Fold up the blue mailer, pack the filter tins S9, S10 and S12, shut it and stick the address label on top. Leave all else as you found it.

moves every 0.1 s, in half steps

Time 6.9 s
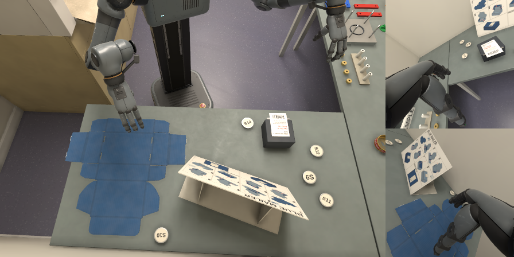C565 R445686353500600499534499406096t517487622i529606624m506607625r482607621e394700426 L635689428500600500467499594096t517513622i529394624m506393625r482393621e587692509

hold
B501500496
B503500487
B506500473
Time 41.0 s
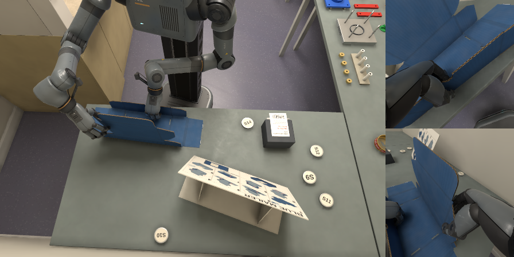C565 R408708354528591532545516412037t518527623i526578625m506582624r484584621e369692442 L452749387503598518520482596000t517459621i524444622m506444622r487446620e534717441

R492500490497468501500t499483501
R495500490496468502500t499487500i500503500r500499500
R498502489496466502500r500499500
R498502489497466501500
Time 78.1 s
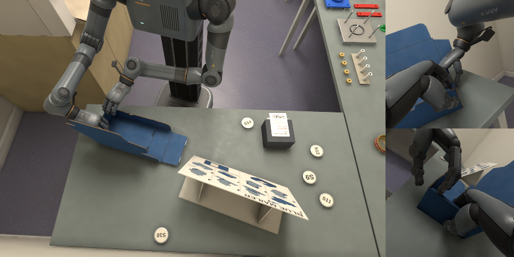C565 R393744366518598494594481470006t516536623i525558624m506559624r486562620e380706458 L404734385459588475528539588033t517477624i526426625m506430625r485430621e519713414

Rm500498499 Li499508500
Li499509499
Rt501505499m500499499 L499534490t500502500i499507499m500498500r500497500
Rt500502500i500499500m500499500 L499506490t500508500i500501499m500492500r499492500e493498493
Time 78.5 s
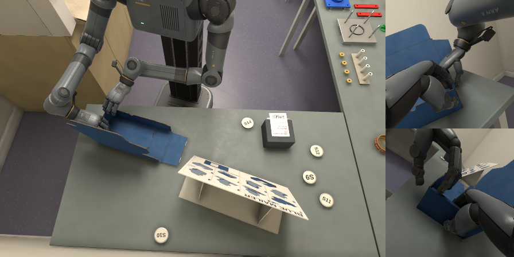C565 R394744366518598494594481470007t516536623i525558624m506559624r486562620e380706458 L404734385460588475528538588034t517478624i526427625m506428625r485428621e519713414

Rt500499500i500501500m500501500 L504476490509498489500t500513500i501494500m500487500r499488500e491498492
R499500497502500504500i500501500m500502500r500502500 L520458487514498485500t500516500i501485500m500484500r499486501e494498494
R501500498504500509500t500498500i500502500m500502500r500503500 L543454485517496480500t500518500i502479500m500483500r499484500e500498496
R504498500502500511500t500497500i500502500m500503500r500503500 L559468481519494474500m500488499r499487500e504498498
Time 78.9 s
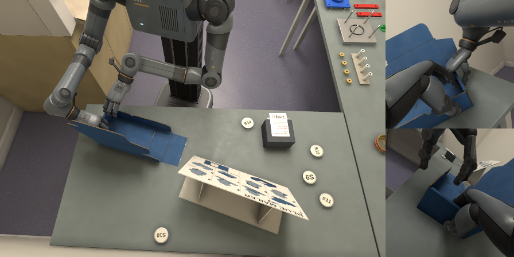C565 R393745365514599496594485470010t516534623i525560624m506561624r486564620e380706457 L411727382471594484530525592071t517497624i528410625m506409625r484410621e519713412

R504492500502500511500t500493500i501506500m500506500r499506500 L565482475518496471500e506496494
R502468504503500514500t501488500i501511500m500511500r499511500 L561492468514508471500e516492482
R504438509505502515500t501486500i501513500m500513500r499511501 L551498461508522472500e528488468
R504420517504504512500r499508500 L537500460503536476500
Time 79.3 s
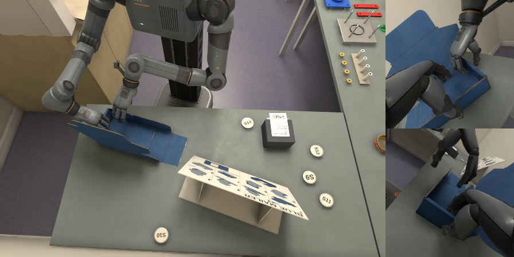C565 R394735367504600498595496469035t516521623i526573624m506573624r485575621e378705458 L424725375491599494543509590080t517502624i528405625m506405624r483405621e523711408

R502414520503508507500r500502500 L526502459500544481500
R490406512508518503500i500502500e490492494 L516506460500546486500
R477398502514528500500e474476481 L509508463498548489500
R468398491521538497500e442448480 L504508464496548491500
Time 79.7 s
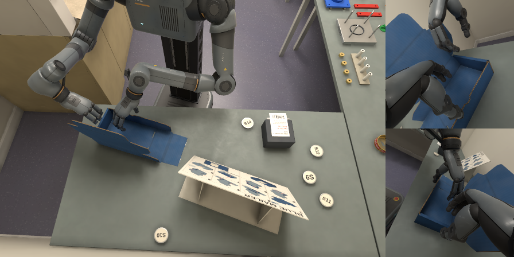C565 R391714369502600505588500453042t517518623i526576624m506576624r485576621e374701457 L427727367499600495573504568080t517502624i528405625m506405624r483405621e530706399

R459406486525546494500e433436479 L502510463495548492500
R454416483529550492500e441434477 L500512467494548494500
R456428479531550491500e459442472 L498516470496544495500
R458442473531550491500e466444471 L499538483498528496500
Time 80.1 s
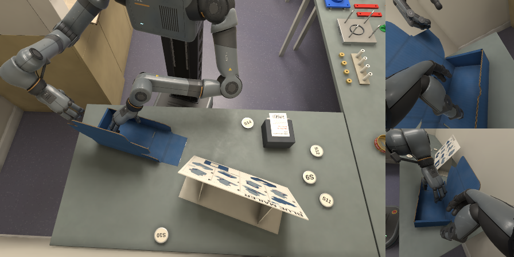C565 R382696366513596524565510425042t517518623i526576624m506576624r485576621e361688452 L427730360502600491592502539080t517502624i528405625m506405624r483405621e535699390

R458456469531550489500e472446473 L502562494
R460474458529548488500e486458463 L500574500
R462492445527544487500 L499570502
R462512429522538483500 L502558501
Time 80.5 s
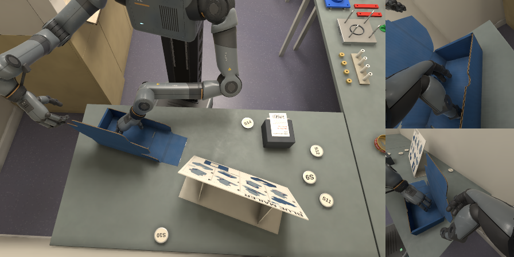C565 R374691356534587537538523410042t517518623i526576624m506576624r485576621e358678443 L427745360502600491593501538080t517502624i528405625m506405624r483405621e536701393

R468524423517530485500 L501540498
R482520450508518491500 L500534500
R496508483 L500530500
L506530502500500500500t500496501m500501500
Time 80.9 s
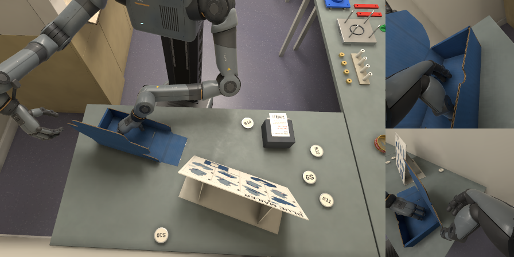C565 R371693347544582537529526408042t517518623i526576624m506576624r485576621e361675434 L426749360502600490592502538083t516504623i528406625m506405624r483405621e535702394

Lt501491501i500502500m500502500
Lt502486502i500506501m500503501
hold
R498502496 L507530500t502487502
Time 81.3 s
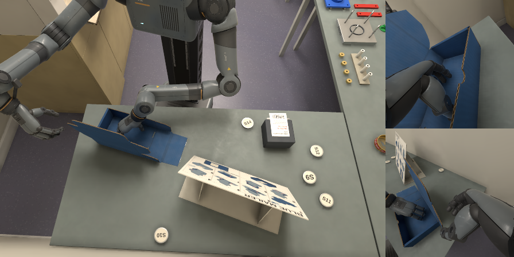C565 R371694347543582537529526408042t517518623i526576624m506576624r485576621e361675434 L426749360502600491593502538081t515504624i528405625m506408625r483405621e535702394

hold
R496502495
R495502492 Lt502487501
R495502492
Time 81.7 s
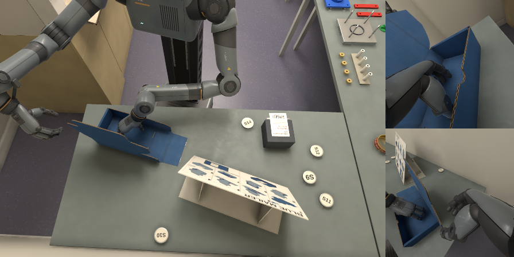C565 R370693347543582537529526408042t517518623i526576624m506576624r485576621e361675434 L426749360502600491592502538081t515504623i528405625m506408625r483405621e535702394

hold
Lt502488501
Lt502490501i500505500
R502514489503502499500 Lt502492501i500504500m500499499
R510538473504506500500 Lt502493501i500503500
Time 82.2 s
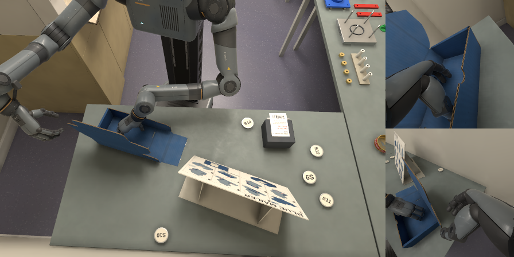C565 R371695346544582537528527408042t517518623i526576624m506576624r485576621e361675433 L426749360502600491592502538081t515504623i528405625m506408625r483405621e535702394

R516556463504510500500
R520562472503510502500 Lt502494501i500502500m500498500
R519562486503506502500 Lt502495501
R519564493503504502500
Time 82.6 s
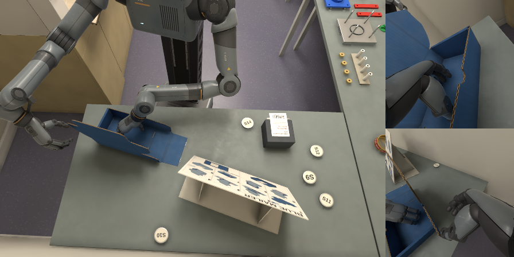C565 R375708342545581537522530407042t517518623i526576624m506576624r485576621e365679431 L426749360502600491593502538083t515504623i528405624m506406624r483405621e535702394

R516564494 Li500501501
R515566495503502499500 Lt502496501
R512558503499504502500
R515534521486506503500
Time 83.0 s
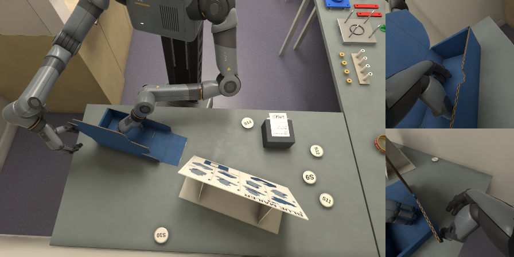C565 R379721342545582535520529406042t517518623i526576624m506576624r485576621e367684433 L426749360501600491593502538083t515505623i528405625m506406624r483405621e535702394

R518514540473512505500
R521504549464520505500
R525502547460526503500
R530498538461532499500t501498500
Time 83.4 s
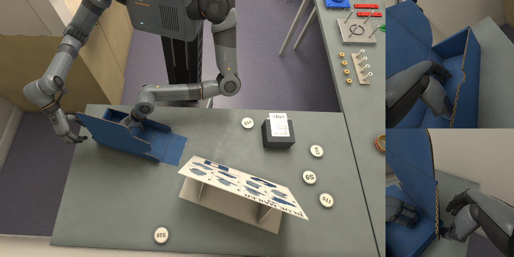C565 R384721351545589503503502400040t516519623i526576624m506576624r485576621e367696458 L426749360501600491593502538083t515505623i528405625m506406624r483405621e535702394

R534492524469534492500t501499500i500499500m500499500
R537482505489532484500t501498501
R532476487504528479500t501501500i500497500m500497500r500497500
R523476479510518480500t501505500i500498500m500499500
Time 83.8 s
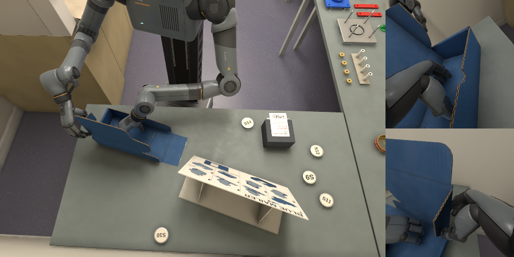C565 R391717352553583486481496402040t515518623i526574624m506574624r485574621e374703470 L426749360501600491593502538083t515505623i528405625m506406624r483405621e535702394

R517480477511510483500t502516497i499493499m500497499r500495500 Lt502495501
R514482478511504486500t503523495i499489498m500495499 Li500501500
R513486480507500488500t503521495m500495499
R512490484504500490500t503517496i499489498m500493499r500497500
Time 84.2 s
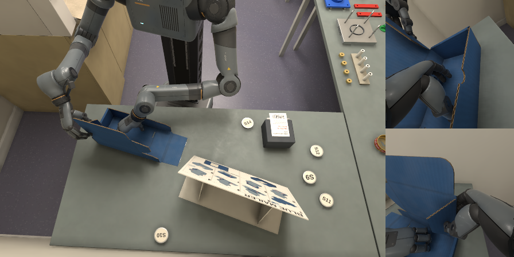C565 R394713349561579490478504403017t516535620i525567623m506569623r485570621e374703464 L426749360501600491593502538083t515505623i528405625m506406624r483405621e535702394

R511492486501500491500i499489498m500494499r500495500
R512492489499500494500i499489497m500495499r501494500 L507530500
R512494489498500496500t502509497i499490497m500495499r501494500 Lt502496501
R510496488t502509497i499491498m500496500
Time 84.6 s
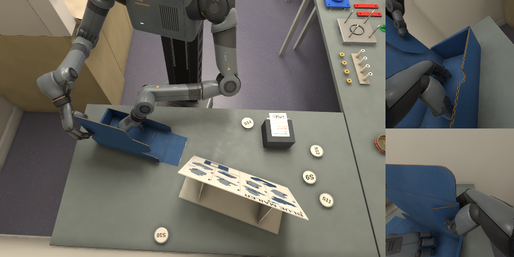C565 R397711347564576489478505403004t516541620i525560622m506562622r486563621e375703462 L426749360501600491593502538083t515505623i528406625m506406624r483405621e535702394

R507498485t502509498m500497500r500497500
R509498486t502509497m500497500r500497500
R510500488t503511497i499492498m500497500r500497500
R509500489t503512496i499491497m500496499r500497500
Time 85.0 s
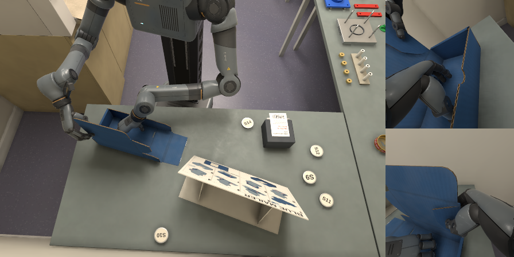C565 R397711345564576489478505403003t515541620i525559623m506560623r486560621e375703460 L426749359501600490592503538084t515506623i528406625m506406624r483405621e535702394

hold
Rt504513495i499490497m500496499r500497500
R503502499t502508497i500494498m500498499r500499500
R497500508t500501500i500499500m500499500r500500499
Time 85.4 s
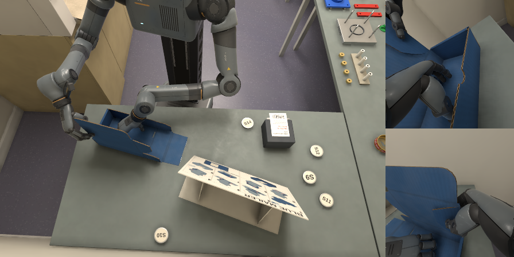C565 R397711346564576489478505403003t515540621i525559623m506560623r486559621e375703460 L426749359501600491592502538084t515506623i528406625m506406624r483405621e535702394

R491500514501498503500t500499500i500501500m500501500r500501500
R481500512502500508500t500499500i500502500m500502500r500502500
R473500509502500511500t500499500i500502500m500502500r500503500
R471502505504498512500t500499499i500502499m500502499r500503500 Li500501500
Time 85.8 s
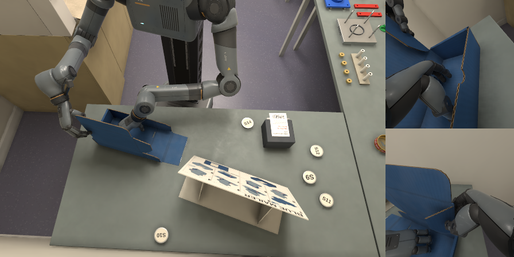C565 R393710349559580490478504402010t514537622i525563624m506563624r486562621e373702462 L426749360502600491592502538083t515505623i528405625m506406624r483405621e535702394

R470502502505498510500t501490501i501508500m500508500r499509500 L506530502
R472502499502498508500t502480501i502516500m500515500r499513500
R473502497501496506500t502481502i501515501m500513501r499513500
R472504499502496504500i501507501m500507501
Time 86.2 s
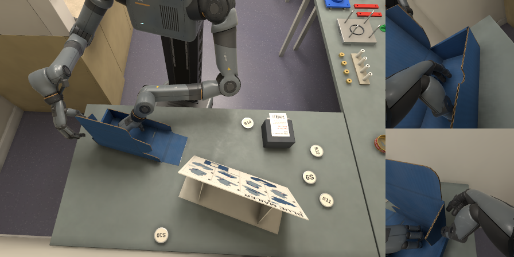C565 R387710349555583493480505402042t516519623i526578624m506577624r485576621e370700462 L426749360502600491592502538083t515505623i528405624m506406624r483405621e535702394

R474504500501496503500t501496501
R473502502500494500500
R477502502i500499500
hold
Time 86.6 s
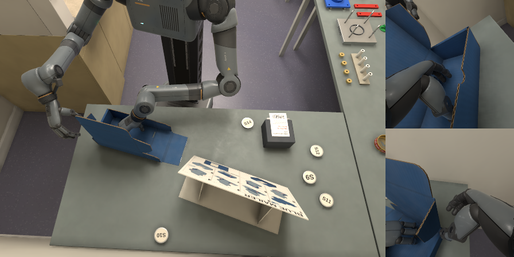C565 R382710350555584494483504402045t517516624i526578625m506578625r485578621e368698462 L426749360502600491592502538083t515505623i528405624m506406624r483405621e535702394

hold
R498502496t500499500
hold
R501506510501500503500t500505500i500496500m500496500r500495500 L506522502
R510512540502498504500i499490500m500490500 L506500502500498500500
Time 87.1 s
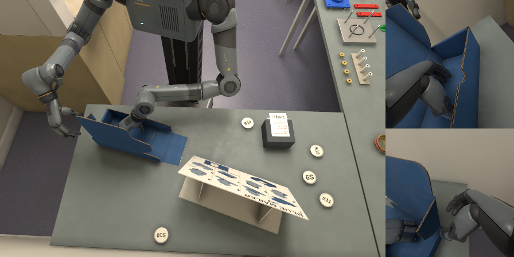C565 R383711353554584495483505402041t517518624i526575625m506575625r485576621e368698464 L426749360502600491592502538083t515504623i528404624m506406624r483405621e535702394

R518514566501498506500t500505500i500495500m500495500r500494500 L504472500500496500500t501491501i500504500m500503500r501507500
R523514576502498508500t500505500i500495500m500495500r501494500 L500436500t501483501i499510501m500506500
R526514578504498512500t500504500i500497500m500497500 L499414502t501474500i499514501m500509500
R526520575506496516500t500501500i500499500m500499500r500497500 L502412501t500502500i500501500m500501500r500501500
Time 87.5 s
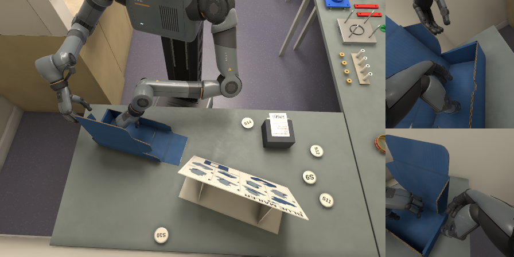C565 R388715369547588497484505401028t517524624i525568625m506569625r485569621e370700479 L427735360502600491592502540053t517483624i527416625m506413624r484412621e535701392

R532524565509494523500t500506498i500496499m500498499 L518422495503492502500t500505499i500502499m500504500r500505500
R550524548514494530500t500501500i500499500m500499500 L555442480513474506500t500502499i500503499m500505500
R569522529517494532500t500504500i500498500m500499500 L590462467520458510500t500499499i500504500m500505500r500505500
R582520512517494532500t501509498i500495499m500498499 L606478460521452511500t500496500i499505500m500505500r500505500
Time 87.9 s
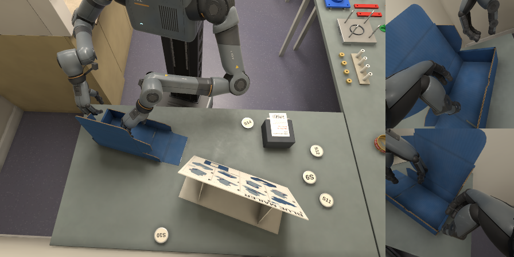C565 R399720379526596508486512402023t517527623i525566625m506568624r486568621e369698485 L441723355497600501580502560055t517489623i527418625m506417624r484417621e543699393

R584520499516496531500t500500501i500501500m500500501 L608490460520454513500t500497500i500502500m500501500r500504500
R575522493513496527500t500497500m500500501 L603500461516460512500t500501500i500501500r500501500
R545514496506498516500 L563504476507478507500t500498500i500502500m500501500r500501500
R515506498t500498500 L520502491t501487498i499508499m500505499r500501500
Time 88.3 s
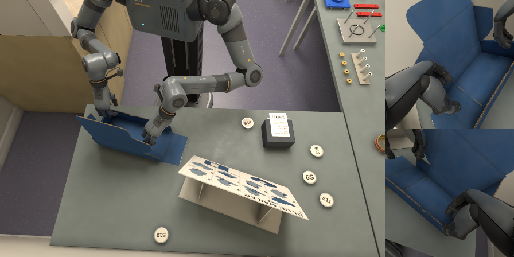C565 R412723378509598516485517403024t517526623i525567624m506567625r486568621e370700471 L458723349488599509564501577051t517487624i526421625m506418624r484420621e557699403

Lt500498500i500501500m500503500
R497500501500500500500 L497500501500500500500
R506502502502500501500 L508502498502496501500
R519504500502500504500 L523502493502490504500
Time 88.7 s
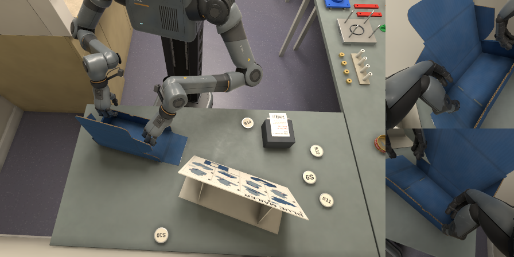C565 R412724379509598517485518403025t517526623i525568625m506567625r486568621e370700471 L459723348487599509563501578047t517485624i526421625m506421624r484420621e557699404

R533518497503500507500 L553504479502482508500
R542536493504498509500 L583510463501474513500
R535550496504498509500 L577518442502472511500
R518560502t500501500i500499500m500498499r500498500 L547524426501478506500
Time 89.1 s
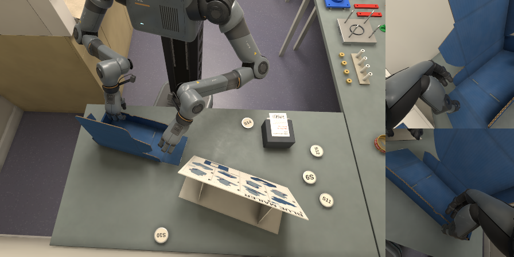C565 R419731378503598519484519403025t517526623i525568625m506567625r486568621e373702466 L472725341479597508549504587048t517485624i526421625m506421624r484420621e564699412

R502560504t500505500i500496500m500494499r501494500 L508530413500488496500
R496552502m500494500 L480534409500496488500
R497548501t500504500i500495500r501494500 L469544433500500488500
R500546500t500504500i500495500m500495500r501494500 L471556467
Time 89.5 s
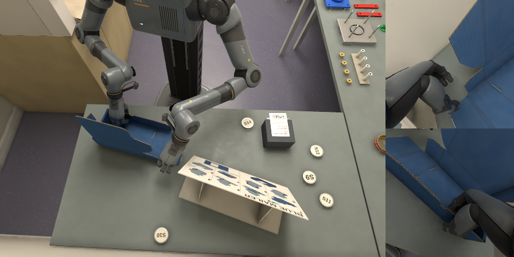C565 R419744378503598519484519403014t517531623i525563625m506561625r486561621e374704470 L470734322484598508545500590048t517485624i526421625m506421624r484420621e556699402

R501530503i500495500m500495500r501494500 L470560495
R501510503t500504500i500495500m500495500r501494499 L466556509498500499500
Rt500504500i500495500m500495500r501494499 L473538509
R500500500t500504500i500501500m500494500r500495500 L488516504
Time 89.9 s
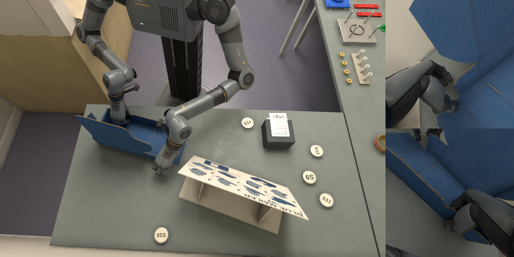C565 R419747378503598519484519403004t517536623i524557625m506555625r487553621e375704471 L464744323485599508544500590048t517485624i526421625m506421624r484420621e550702402

Rt500504500
Rt500504500m500499500
R502510501t501507497i499494498m500498498r500497500
R500524500t502517493i499487496m500494496
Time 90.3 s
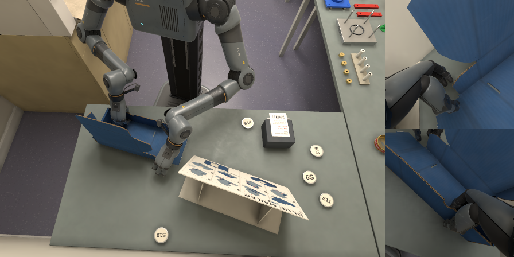C565 R419748378503598519484519403000t517538623i524556624m506553624r487550621e375704471 L464744323485599507544500590048t517485624i526421625m506421624r484420621e549702402

R498522499t503526488i499483494m500491495
R499518502t503527487i499489496
Rm500494497
Ri499491497
Rt504526488i499489495
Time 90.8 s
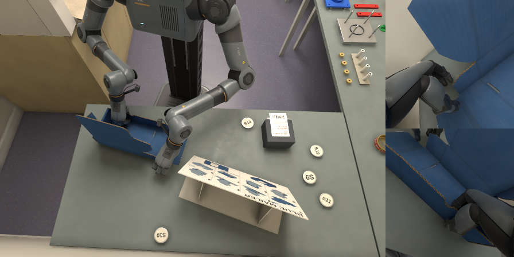C565 R419748378503598518484518403000t517537623i524552623m506550623r487549621e375704471 L465744323484599507544500590048t517485624i526421625m506421624r484420621e549702402

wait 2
L498502496
hold
R498516503503500499500
hold
